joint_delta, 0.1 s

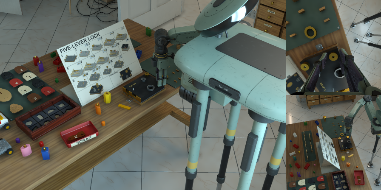R joints 91 112 -76 138 -66 82 159, 518 -88 863, 0 0 -100, -93 37 0, 36. Torso joints 581. Base. Camera -488 1015 1960, 56 -54 -63, -70 -71 0

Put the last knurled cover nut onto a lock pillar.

R502501523491518518496500 T501 B500500500
